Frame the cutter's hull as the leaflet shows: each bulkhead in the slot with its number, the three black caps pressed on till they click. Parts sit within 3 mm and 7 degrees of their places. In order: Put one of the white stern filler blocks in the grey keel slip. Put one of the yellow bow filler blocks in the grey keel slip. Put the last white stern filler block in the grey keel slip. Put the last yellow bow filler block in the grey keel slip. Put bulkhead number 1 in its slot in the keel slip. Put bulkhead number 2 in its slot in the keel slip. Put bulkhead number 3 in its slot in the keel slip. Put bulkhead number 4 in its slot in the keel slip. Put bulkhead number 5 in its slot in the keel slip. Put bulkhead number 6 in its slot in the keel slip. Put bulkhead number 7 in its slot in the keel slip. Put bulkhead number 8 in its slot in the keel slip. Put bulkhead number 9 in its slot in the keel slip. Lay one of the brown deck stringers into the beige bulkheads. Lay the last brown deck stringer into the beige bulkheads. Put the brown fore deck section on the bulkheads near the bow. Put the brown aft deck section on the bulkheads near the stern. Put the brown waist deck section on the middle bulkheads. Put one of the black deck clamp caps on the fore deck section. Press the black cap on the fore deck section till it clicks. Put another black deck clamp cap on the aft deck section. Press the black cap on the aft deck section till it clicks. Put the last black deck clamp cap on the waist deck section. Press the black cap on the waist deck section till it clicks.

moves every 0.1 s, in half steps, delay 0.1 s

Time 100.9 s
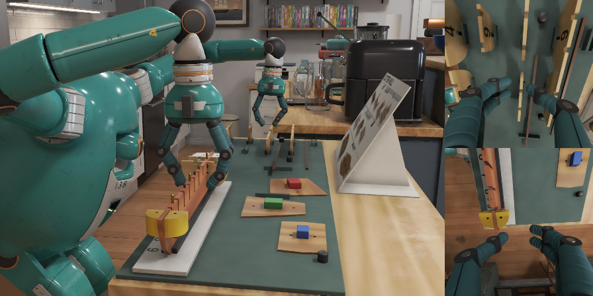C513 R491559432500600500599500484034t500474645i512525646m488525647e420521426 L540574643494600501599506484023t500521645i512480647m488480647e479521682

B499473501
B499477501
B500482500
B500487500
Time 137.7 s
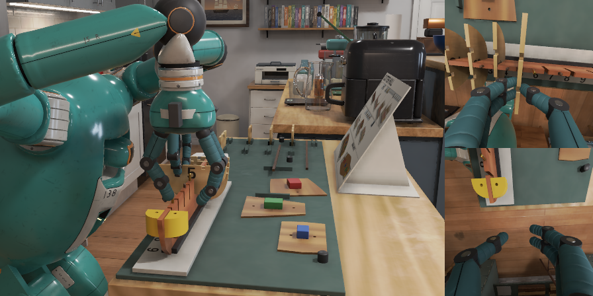C513 R489559416500600500599500484034t500474645i512525646m488525647e417521410 L481571490503600506487506401000t500509645i512492647m488491646e494514560

L500524500
L501522499
L500518500
L500512500
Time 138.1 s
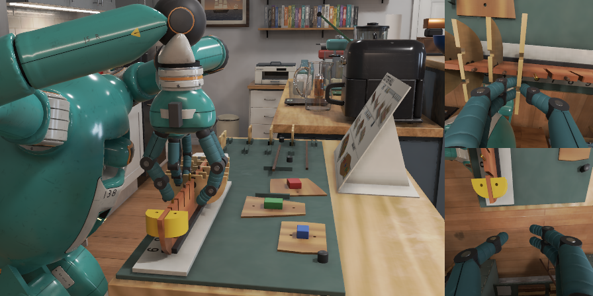C513 R489559416500600500599500484034t500474645i512525646m488525647e417521410 L481576490503600506487506401000t500509645i512492647m488491646e495516560

hold
hold
hold
Lt500492497i500508497m500507498
Lt500499500i500501500m500501500
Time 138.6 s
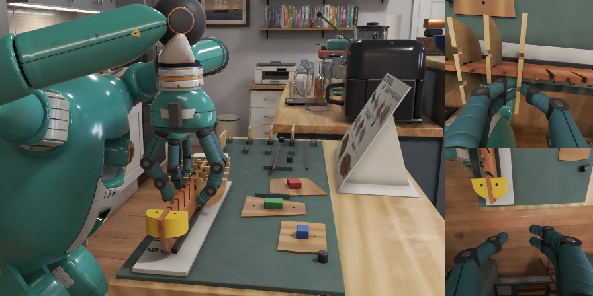C513 R489559416500600500599500484034t500474645i512525646m488525647e417521410 L481577490503600506487506401000t500509645i512492647m488491646e495517560

Lt500502500i500499500m500499500
Lt500503500i500497500m500497500
Lt500503499i500496499m500496499
Lt500506500i500493500m500493500
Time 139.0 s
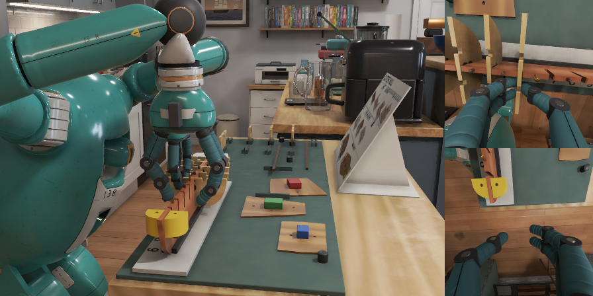C513 R489559416500600500599500484034t500474645i512525646m488525647e417521410 L481577490503600506487506401005t500511646i512490647m488489647e495517560

Li500494500m500495500
hold
Lt500502500
hold
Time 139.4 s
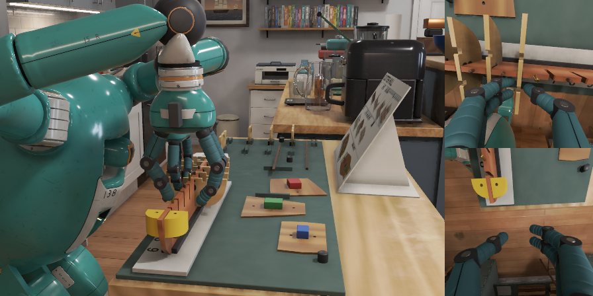C513 R489559416500600500599500484034t500474645i512525646m488525647e417521410 L481577490503600506487506401016t500517646i512483647m488483647e495517560

L500492500
L500476500
L504456510500498500500
L511438526500494500500
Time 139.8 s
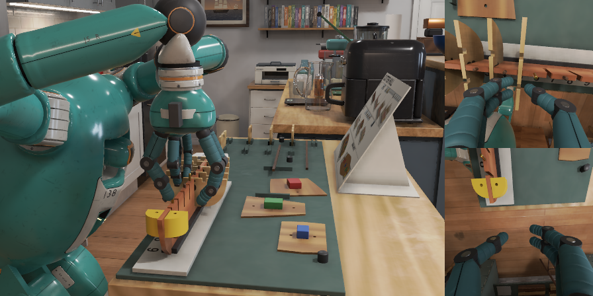C513 R489559416500600500599500484034t500474645i512525646m488525647e417521410 L481573490502600506487506401017t500518645i512483647m488483647e495516560

L523444547500488500500
L534468573500480500500
L542488590499476501500t500501500
L545494596499476501500
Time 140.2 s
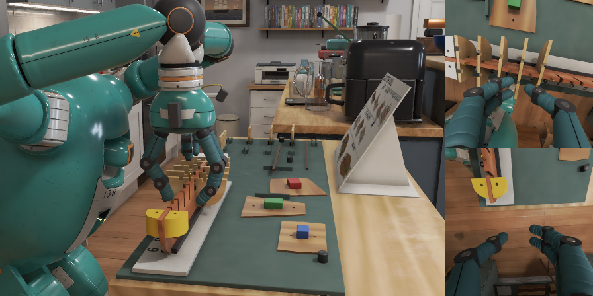C513 R489559416500600500599500484034t500474645i512525646m488525647e417521410 L487564502502600505499505400017t500518645i512483647m488483647e498510571

L541496586501478501500
L534498573501480501500
L524498554503486500500
L518498536501490499500
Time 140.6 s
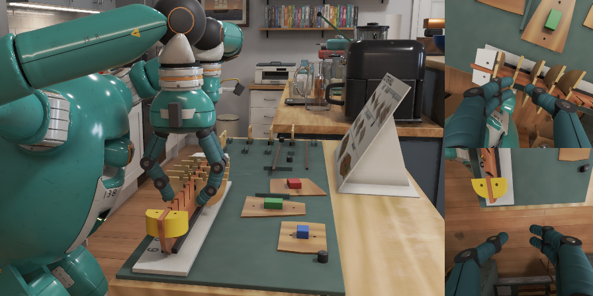C513 R489559416500600500599500484034t500474645i512525646m488525647e417521410 L495563520500600505515504401018t500518645i512483647m488483647e504510590

L518502536500490500500
L527504554500486500500
L537504576500480500500i500499500m500499500e501502576
L541506588500476500500e497504589
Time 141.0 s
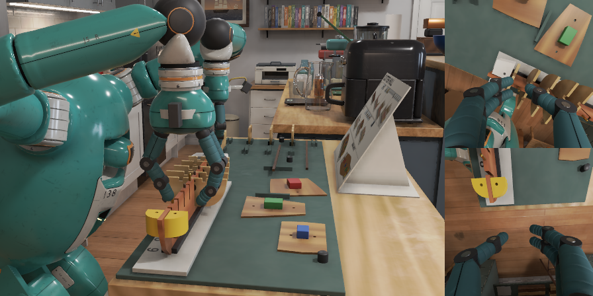C513 R489559416500600500599500484034t500474645i512525646m488525647e417521410 L500563530500600505524504403018t500518645i512483647m488483647e505511600

L542508593501476501500e493508590
L545508593501476501500e487510590
L545506593500476500500t500501500m500499500e481510587
L545508593500476500500e477512586
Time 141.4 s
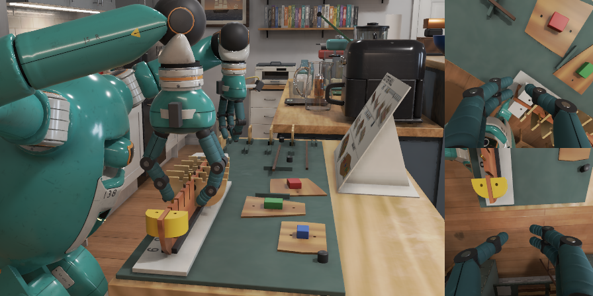C513 R489559416500600500599500484034t500474645i512525646m488525647e417521410 L510565551499600504542504409019t500518645i512482647m488482647e504512620

L544508594500476500500
L545508593503474500500
L545508593503474500500i500499500
L544506591500476500500
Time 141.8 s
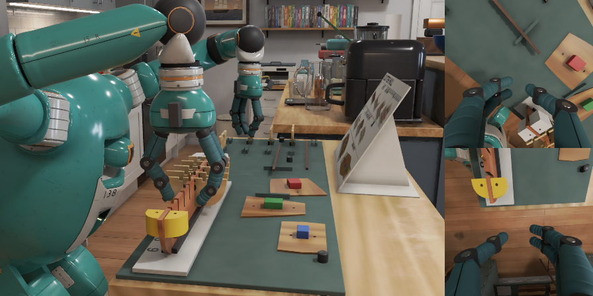C513 R489559416500600500599500484034t500474645i512525646m488525647e417521410 L520567571498600504558505419020t500519645i512482647m488482647e499515638

L545506593500476500500
L545508593500476500500e467508549
L545508593501474501500t500501500m500499500e467504543
L545506593501474499500
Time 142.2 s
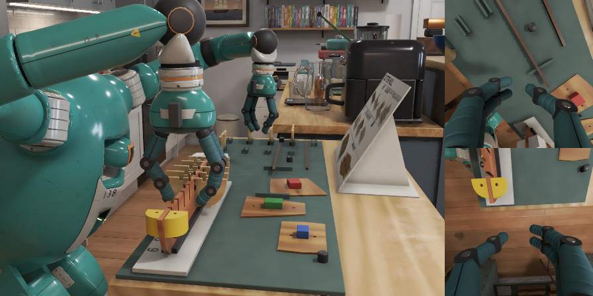C513 R489559416500600500599500484034t500474645i512525646m488525647e417521410 L530568592497600503572505431021t500519645i512481647m488482647e491518651

L545506593501476499500
L544508594501476501500
L545508593501476501500i500499500
L545508593501476499500
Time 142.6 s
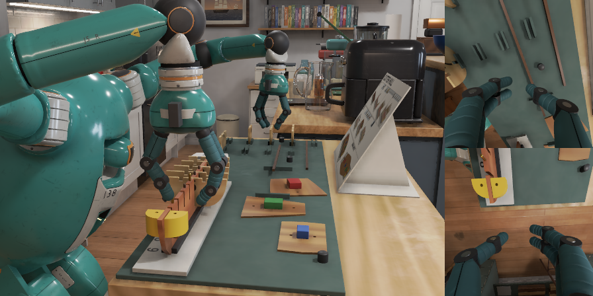C513 R489559416500600500599500484034t500474645i512525646m488525647e417521410 L540570612495600503584506446022t500520645i512481647m488481647e486520658

L545508593501474499500
L544508591500474500500
L545508593503476500500t500501500e503502497
L545508593503476500500
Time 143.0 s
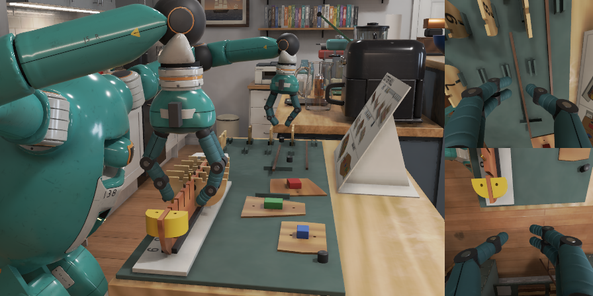C513 R489559416500600500599500484034t500474645i512525646m488525647e417521410 L550572633494600502593506463022t500520645i512480647m488481647e484522660

L545506590501476499500
L544510588501476499500
L537514573501480499500
L523518544503488500500
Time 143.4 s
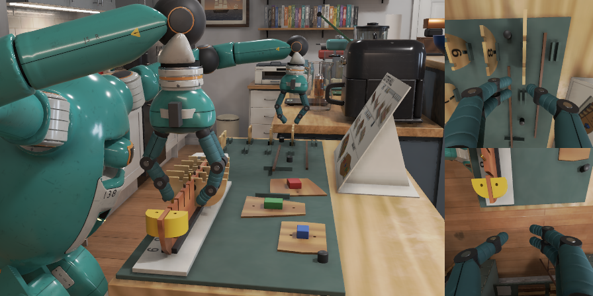C513 R489559416500600500599500484034t500474645i512525646m488525647e417521410 L559573653494600502598507481023t500521645i512480647m488481647e488524657

L512514521
L504508507
hold
hold
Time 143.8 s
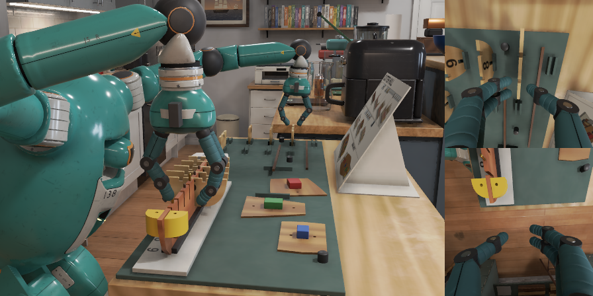C513 R489559416500600500599500484034t500474645i512525646m488525647e417521410 L562576657493600503598507484023t500521645i512480647m488481647e491526655

hold
L500508500
L500518500499500499500t500497500i500503500m500503500
L500528500t500496499i500504499m500504499
L500532500t500497500i500504500m500503500
